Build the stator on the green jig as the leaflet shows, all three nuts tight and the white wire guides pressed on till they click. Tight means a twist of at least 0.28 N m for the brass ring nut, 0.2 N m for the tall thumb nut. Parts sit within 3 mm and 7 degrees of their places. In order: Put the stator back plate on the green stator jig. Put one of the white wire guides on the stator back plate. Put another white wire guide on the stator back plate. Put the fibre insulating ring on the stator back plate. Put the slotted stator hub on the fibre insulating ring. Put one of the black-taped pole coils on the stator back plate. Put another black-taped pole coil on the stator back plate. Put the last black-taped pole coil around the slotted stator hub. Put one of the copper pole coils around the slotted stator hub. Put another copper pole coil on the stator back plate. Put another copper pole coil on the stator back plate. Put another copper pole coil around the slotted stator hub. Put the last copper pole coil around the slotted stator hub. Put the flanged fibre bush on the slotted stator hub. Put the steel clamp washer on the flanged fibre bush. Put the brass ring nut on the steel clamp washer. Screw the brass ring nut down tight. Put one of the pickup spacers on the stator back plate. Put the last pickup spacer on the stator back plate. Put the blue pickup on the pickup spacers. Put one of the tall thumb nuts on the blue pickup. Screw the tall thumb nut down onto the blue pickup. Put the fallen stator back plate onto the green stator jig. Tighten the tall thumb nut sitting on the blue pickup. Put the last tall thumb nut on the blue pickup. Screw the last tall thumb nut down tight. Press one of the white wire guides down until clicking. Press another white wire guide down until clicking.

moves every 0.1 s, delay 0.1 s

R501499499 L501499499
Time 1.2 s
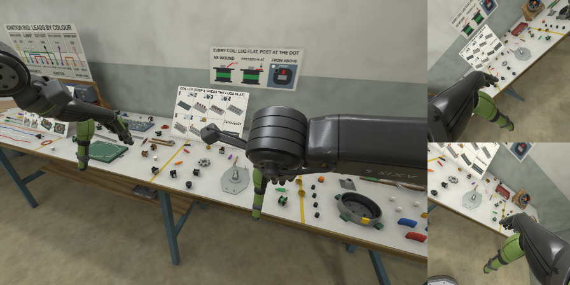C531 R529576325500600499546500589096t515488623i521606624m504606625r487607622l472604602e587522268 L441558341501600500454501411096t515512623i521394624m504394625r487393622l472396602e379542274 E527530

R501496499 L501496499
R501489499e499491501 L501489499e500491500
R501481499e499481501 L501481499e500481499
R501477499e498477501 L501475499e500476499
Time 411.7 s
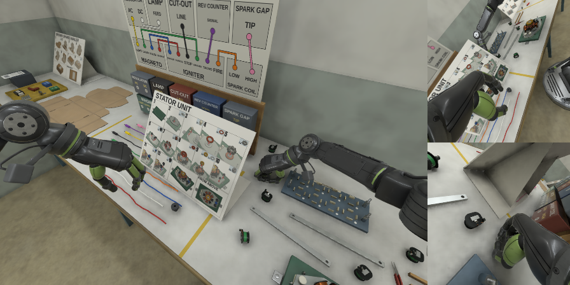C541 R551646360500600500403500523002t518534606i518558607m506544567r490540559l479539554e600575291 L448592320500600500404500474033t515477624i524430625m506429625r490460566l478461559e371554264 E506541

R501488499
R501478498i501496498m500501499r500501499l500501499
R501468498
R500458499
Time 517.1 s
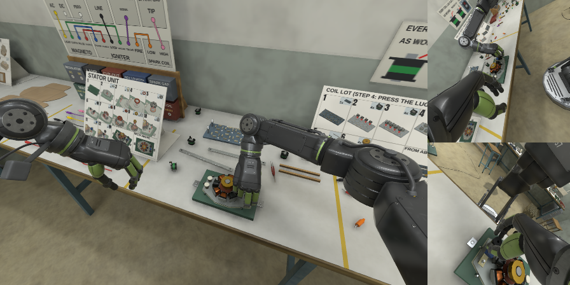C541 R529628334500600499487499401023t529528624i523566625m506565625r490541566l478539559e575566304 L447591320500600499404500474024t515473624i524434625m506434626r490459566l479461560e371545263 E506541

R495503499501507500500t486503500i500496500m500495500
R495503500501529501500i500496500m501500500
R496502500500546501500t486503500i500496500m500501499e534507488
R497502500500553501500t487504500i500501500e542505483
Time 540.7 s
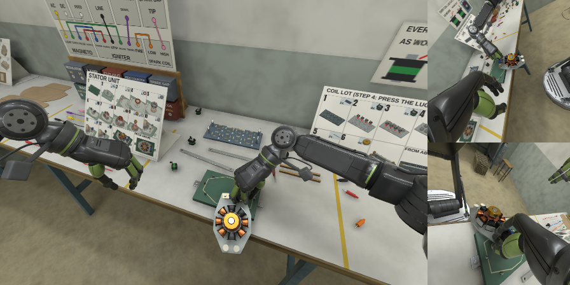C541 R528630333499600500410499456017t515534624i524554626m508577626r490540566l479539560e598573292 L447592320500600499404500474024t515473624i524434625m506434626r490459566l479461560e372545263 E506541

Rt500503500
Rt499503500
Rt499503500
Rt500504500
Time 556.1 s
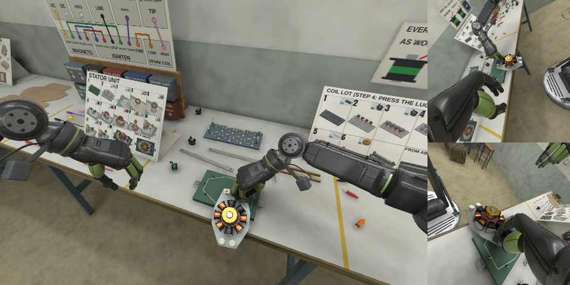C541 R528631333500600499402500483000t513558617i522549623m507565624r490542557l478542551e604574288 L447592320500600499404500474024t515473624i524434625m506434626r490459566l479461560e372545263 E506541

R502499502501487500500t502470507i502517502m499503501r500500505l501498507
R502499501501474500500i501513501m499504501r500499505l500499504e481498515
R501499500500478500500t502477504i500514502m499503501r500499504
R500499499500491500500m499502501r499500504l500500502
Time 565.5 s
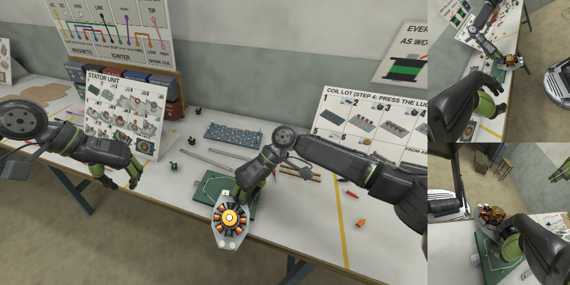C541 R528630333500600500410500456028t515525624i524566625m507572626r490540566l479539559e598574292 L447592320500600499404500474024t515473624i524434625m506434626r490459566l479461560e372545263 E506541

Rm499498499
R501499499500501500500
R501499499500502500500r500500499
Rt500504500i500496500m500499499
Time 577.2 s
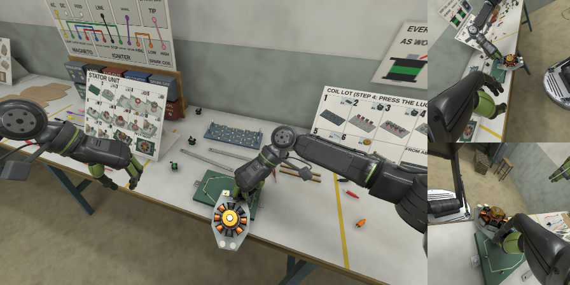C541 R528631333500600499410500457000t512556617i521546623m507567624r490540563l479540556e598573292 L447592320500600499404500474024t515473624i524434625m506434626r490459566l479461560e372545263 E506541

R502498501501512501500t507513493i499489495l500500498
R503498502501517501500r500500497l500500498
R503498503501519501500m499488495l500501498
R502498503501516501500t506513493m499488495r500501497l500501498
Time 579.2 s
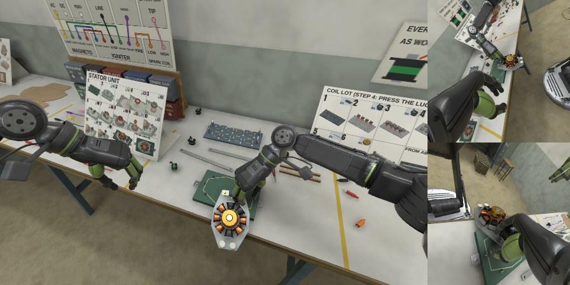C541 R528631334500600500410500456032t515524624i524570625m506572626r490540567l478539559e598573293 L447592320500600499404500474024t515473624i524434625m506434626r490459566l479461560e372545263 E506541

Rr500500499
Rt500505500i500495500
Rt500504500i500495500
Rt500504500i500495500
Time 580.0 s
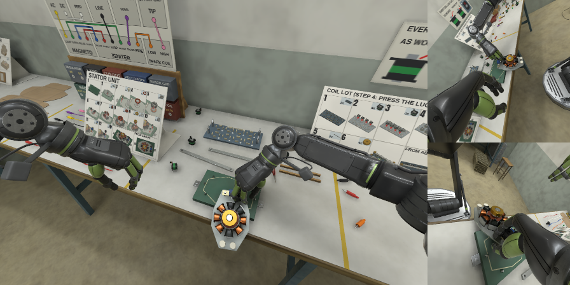C541 R529631333500600500410500457016t515534624i524558626m506572626r490540566l479539559e598573292 L447592320500600499404500474024t515473624i524434625m506434626r490459566l479461560e372545263 E506541

Rt500504500i500494500
Rt500504500i500495500
Rt500504500
Rt500504500
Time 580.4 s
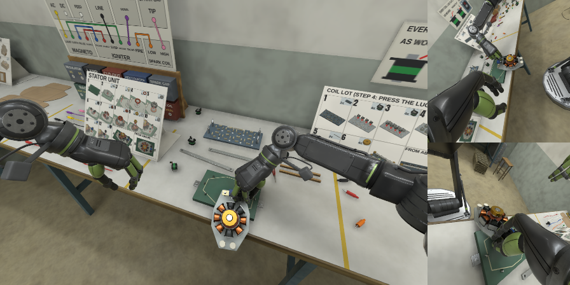C541 R529631333500600500410500457008t515539624i524551626m506572626r490540566l479539559e598573292 L447592320500600499404500474024t515473624i524434625m506434626r490459566l479461560e372545263 E506541

Rt500501500i499497499
Rt500507497i498494498m500495499r500500498l500500499
Rt502518492i497489496m499490497r500500497l500500497
R501499499500504500500t504527486i495485493m499485495r500500497
R501498499500512500500t505526486i495484493m499486495r500500497l501500498
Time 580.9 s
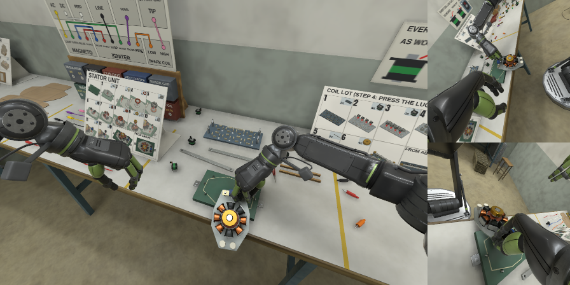C541 R528631333500600500410500457001t514544623i524549625m507570625r490540565l479539558e598573292 L447592320500600499404500474024t515473624i524434625m506434626r490459566l479461560e372545263 E506541

R502498501501517501500t505519490m499486495r500500497l501501498
R503498502501519501500t505513493i495490495m499488495l500501498
R503498503501515501500i495489494r500500497l500500498
R503499503500508501500t506514492i497491494m499489495l500500498
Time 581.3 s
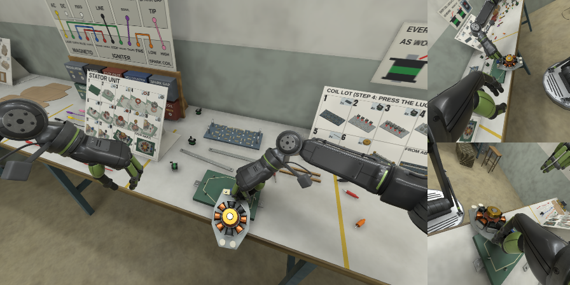C541 R528630333500600500403500477000t512556618i522544624m507565624r491540562l479540555e603573289 L447592320500600500404500474024t515473624i524434625m506434626r490459566l479461560e372545264 E506541

Ri497491495r499500497l500500498
R502499503501502500500i497494496l500501498
Ri498493496r499501497
R503499502t506513493l500501499
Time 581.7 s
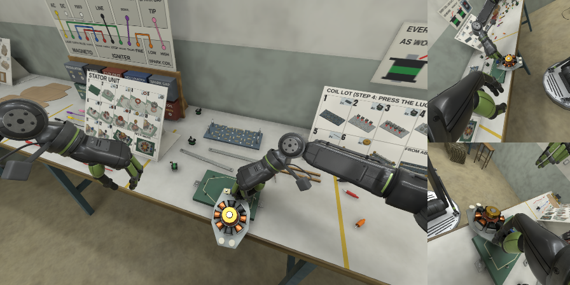C541 R528631333500600499401500483000t513557617i521544623m507565624r490540559l479541553e604573288 L447592320500600499404500474024t515473624i524434625m506434626r490459566l479461560e372545263 E506541

Ri500491496l500501499
Ri500490496m499490496
R503501505501500500500t507506497i501492497m499493497r499500500l500500501
R503501505501498500500t505487504i502505501m499499500r500500503l501498504
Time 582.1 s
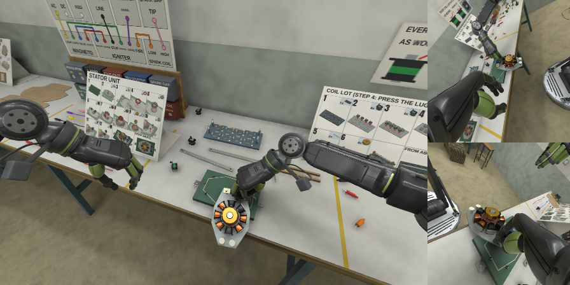C541 R528630333500600499401500483000t511557617i520544623m507564624r490542558l478542551e604573289 L447592320500600500404500474024t515473624i524434625m506434626r490459566l479461560e372545264 E506541

R503500503501487500500t503473507i502522503m499504501r500499504l501498506
R502500502501474500500t503474506i502523502m499505501l500499503
R501500500500478500500t503474505i503521502r500500503l500500502
R500500499500491500500i501510500m500502500r500500504l500500502e493496506
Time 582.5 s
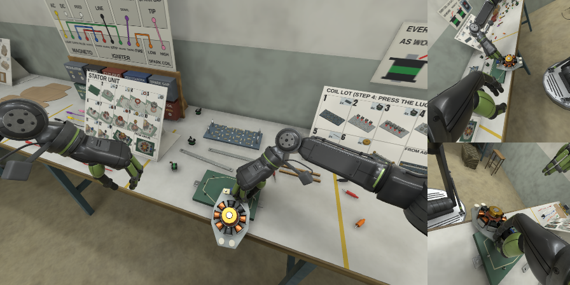C541 R528630334500600500407500463013t514537623i523560625m506569625r490541561l479540556e599573291 L447592320500600499404500474024t515473624i524434625m506434626r490459566l479461560e371545263 E506541

Rr500500504
Rm500499500r500500504l500500502
Rr499500504
Rm499498500l500499501
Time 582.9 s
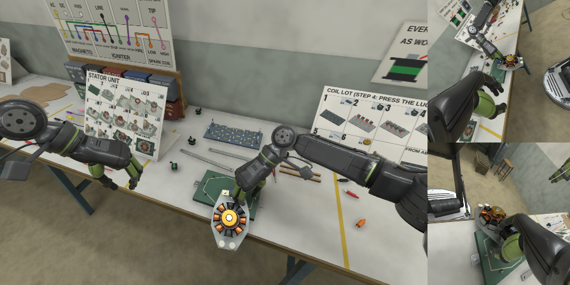C541 R529630333500600500410500456032t515524624i524570625m507572626r490540566l479540559e598572293 L447592320500600499404500474024t515473624i524434625m506434626r490459566l479461560e372545263 E506541

hold
R501499499500501500500m499497499r500500501
R501499499500502500500t500505500i500495500m500498499r500500499
Rm500499499r500500498
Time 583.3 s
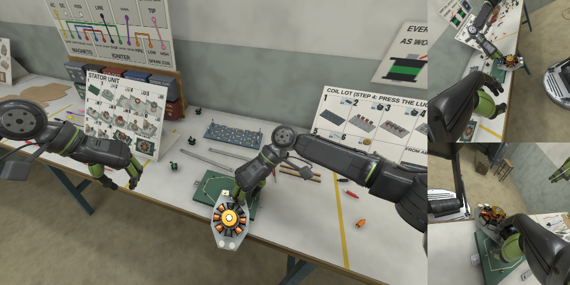C541 R529630333500600500410500456033t515523624i524570625m506572626r490540568l478539560e598572292 L447592320500600499404500474024t515473624i524434625m506434626r490459566l479461560e372545263 E506541

Ri500495500
Rt500504500i500495500
Ri500495500
Rt500503500i499495500
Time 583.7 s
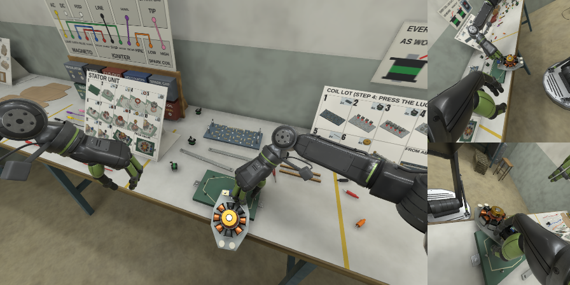C541 R529630333500600500410500457024t515529624i524564625m506572625r490540567l478539560e598572292 L447592320500600499404500474024t515473624i524434625m506434626r490459566l479461560e372545263 E506541

Rt500503500i499495500m500499500
Rt500504500i500495500
Ri500495500
Rt500504500i500495500m500499500
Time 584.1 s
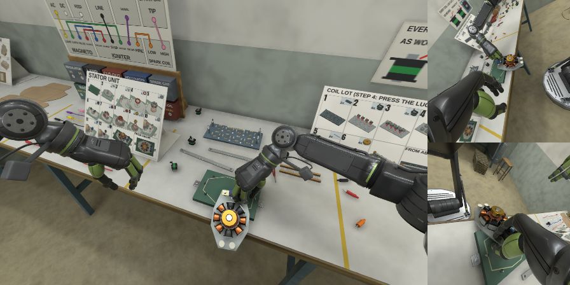C541 R529630333500600500410500457017t515533624i524557626m507572625r490540567l478539560e598572292 L447592320500600499404500474024t515473624i524434625m506434626r490459566l479461560e372545263 E506541

Rt500504500i500495500
Rt500504500i500496500
Rt500504500
Rt500504500
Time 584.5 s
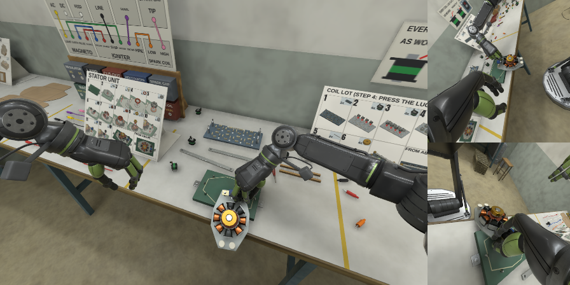C541 R529630333500600500410500457009t515538624i524552626m507573626r490540567l478539560e598572292 L447592320500600499404500474024t515473624i524434625m506434626r490459566l479461560e372545263 E506541

Rt500504500
Rt500502499i499497499m499497499
Rt501510496i498492497m499493498r500500498l501500498
Rt503520490i497487495m499488496r500500497l501500497
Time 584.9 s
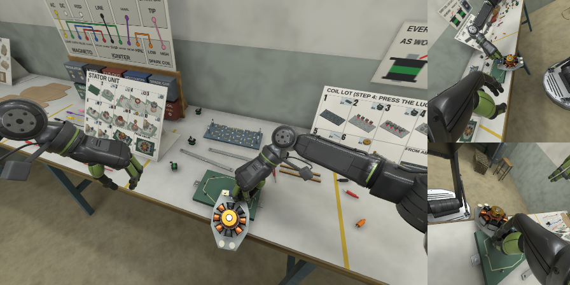C541 R529630333500600500410500457005t515541624i524550626m507572625r490540567l478539559e598572292 L447592320500600499404500474024t515473624i524434625m506434626r490459566l479461560e372545263 E506541

Rt504528485i495484492m499484494r500500497
Rt505524487r500500497l501500497
Rt505516492i495489495m499487495r500500497
Rt505513493r500500497l501501498
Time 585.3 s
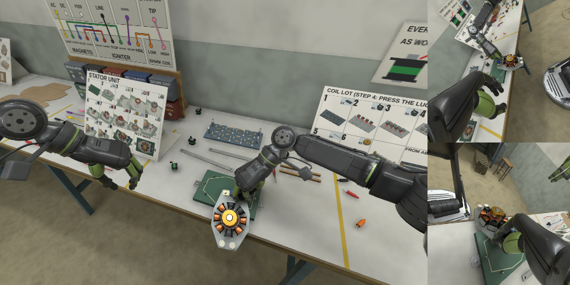C541 R528631333500600499410500457000t513556617i523543623m506567624r490540563l479539556e598572293 L447592320500600499404500474024t515473624i524434625m506434626r490459566l479461560e372545263 E506541

R502499501501503500500m499487495r500500497l500500498
R502498501501511500500t506514492i495488494l500500498
R503498501501517501500r500500497l500500498
R503498502501519501500l500501498
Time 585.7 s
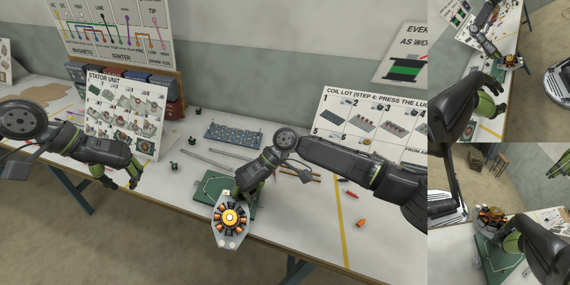C541 R528631333500600499406500466000t513556618i523544623m506566624r490540560l479539553e600572292 L447592320500600499404500474024t515473624i524434625m506434626r490459566l479461560e372545263 E506541

R503498503501517501500r500501497
Rt506514492l500501499
Ri496493495l500501499
Rr499501499
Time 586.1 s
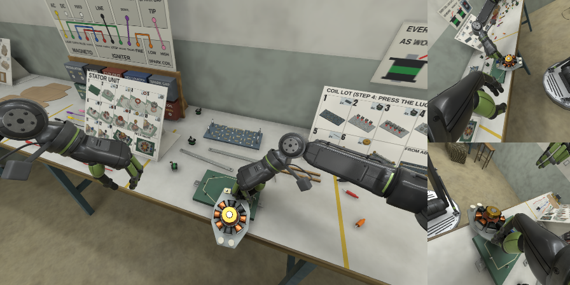C541 R528630333500600499402500482000t513556618i523543623m507564624r491541557l479541551e604572288 L447592320500600499404500474024t515473624i524434625m506434626r490459566l479461560e372545264 E506541

Rl500501500
R502498503501502500500i497495497r499501499 L508500498501500500500t500510500i500491500m500490500
Rr500501499 L524503495503501499500t500519500i500481500m500480500
L537505494505501498500
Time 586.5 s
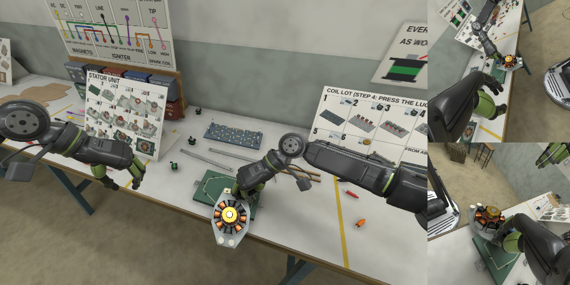C541 R528630333500600499401500483000t514558617i523542622m507564624r490542557l478542551e604572288 L450592320500600501404501474035t515478624i524428625m506428626r490459566l479461560e372545264 E506541

Ri497494497 L541506494507501497500
L541506493507501497500
L541506492506501497500e513486524
L541506493506501497500e517484528
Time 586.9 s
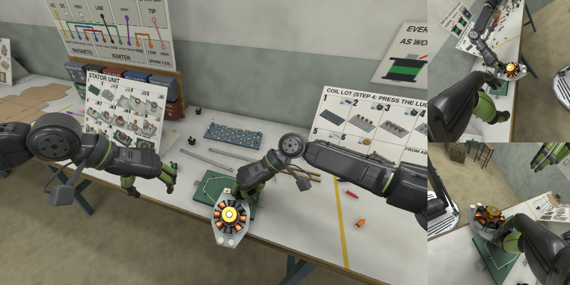C541 R528631333500600500401500483000t514558617i523542622m507565624r490543556l478542551e604572288 L467595317504599509403506476062t515491624i524415625m506414626r490459566l479461560e375542272 E506541

L541506493507501497500e520486530
R502499502 L541506493507502497500
L541506492506502497500
L541506492506501497500
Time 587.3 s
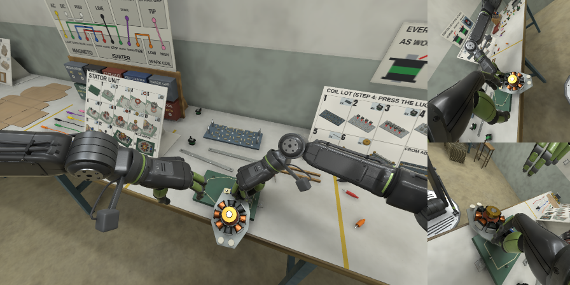C541 R528631333500600500401500483000t514558617i523542622m507565624r490543556l478542551e604573288 L485598315508598519403512479062t515492624i524415625m506414626r490459566l479461560e384536285 E506541

L541506493507501497500
L541506493507501497500
L541506493507501497500
L535508495505501497500e532517526
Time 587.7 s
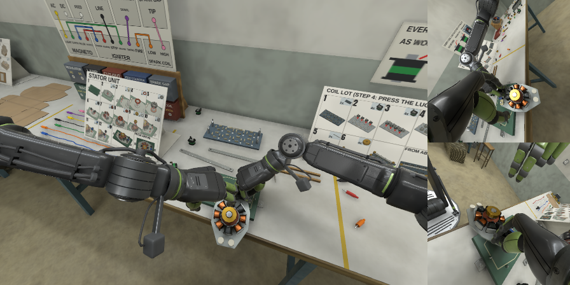C541 R528631333500600500401500483000t514558617i523542622m507565624r490543556l478542551e604573288 L503602312512595527403517482062t515492624i524415625m506414626r490459566l479461560e399539301 E506541

L520512499503501498500
L507515504
L502517505
L502517505
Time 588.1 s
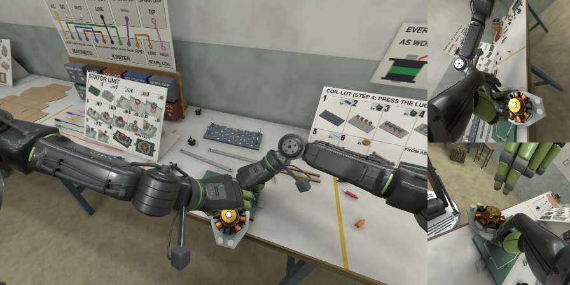C541 R528631333500600500401500483000t514558617i523542622m507565624r490543556l478542551e604573288 L511608313514594531403520484062t515492624i524415625m506414626r490459566l479461560e408547309 E506541

L502517505
L502514504
L501507502
hold
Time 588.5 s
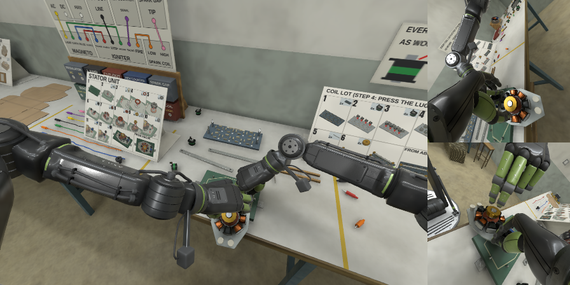C541 R528631333500600500401500483000t514558617i523542622m507565624r490543556l478542551e604573288 L512615315514594531403520484062t515492624i524415625m506414626r490459566l479461560e409553309 E506541

hold
L499507502499500499500
L499515504499501499500
L500517504
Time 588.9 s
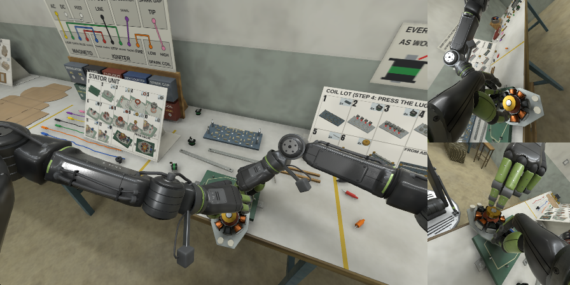C541 R528631333500600500401500483000t514558617i523542622m507565624r490543556l478542551e604573288 L511617316515594530404521484062t515492624i524415625m506414626r490459566l479461560e408555309 E506541

L502514504
L502512503
L502511503
L502509502
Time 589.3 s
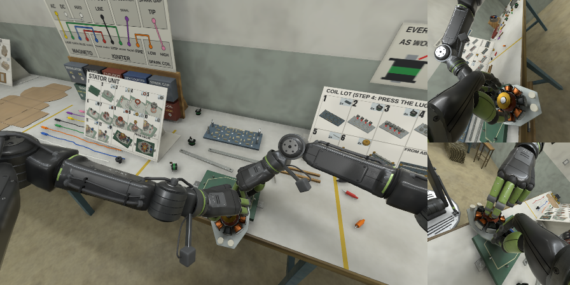C541 R528631333500600500401500483000t514558617i523542622m507565624r490543556l478542551e604573288 L512624318515594530403521484062t515492624i524415625m506414626r490459566l479461560e409560309 E506541

L502507502
L501505501e504500502
L501504500e502499502
Le499502500
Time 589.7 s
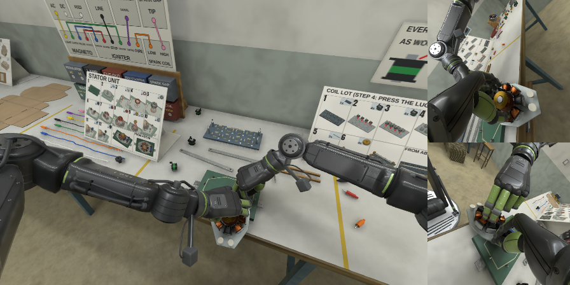C541 R528631333500600500401500483000t514558617i523542622m507565624r490543556l478542551e604572288 L512627319515594530403521484062t515492624i524415625m506414626r490459566l479461560e410561309 E506541

L500499500
hold
Lt500494500i500506500m500505499
hold
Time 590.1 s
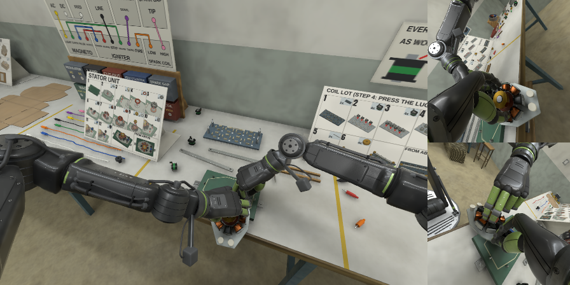C541 R528631333500600500401500483000t514558617i523542622m507565624r490543556l478542551e604573288 L513627319515594530403521484062t515491624i524415625m506415626r490459566l479461560e410562309 E506541

Lt500495500i500505500m500505500
Lt500496500i500505500m500504500
Lt500496500i500505500m500504500
Lt500496500i500505500m500505500
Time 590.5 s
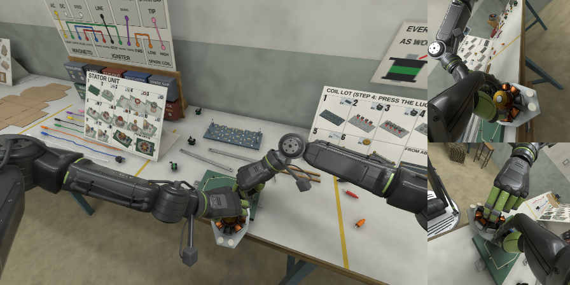C541 R528631333500600500401500483000t514558617i523542622m507565624r490543556l478542551e604573288 L512627319515594530403521484048t515485624i524423625m506421625r490459566l479461560e410562309 E506541

Lt500496500i500505500m500505500
Lt500496500i500505500m500504500
Lt500499500i500504500m500505500
Lt500501500i500505500m500499500
Lt501490498i499504499m500504499r500500499l500500499
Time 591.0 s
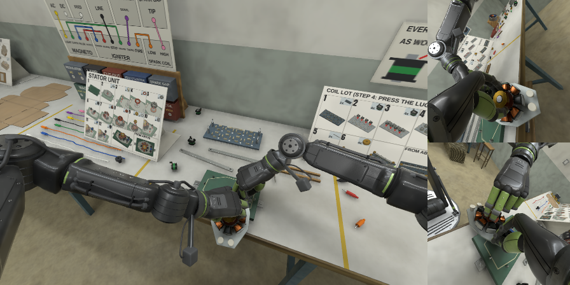C541 R528631333500600500401500483000t514558617i523542622m507565624r490543556l478542551e604573288 L513627319515594530403521484039t515482625i524430625m506426625r490459566l479461560e410562309 E506541

Lt502478495i499508498m500509497r500500497l500500497
Lt502478495i499508498m500510497l501500497
Lt501480496r500500497
Lt501479495i498510498m500510497r500500497l501499497
Lt502479495m500511497
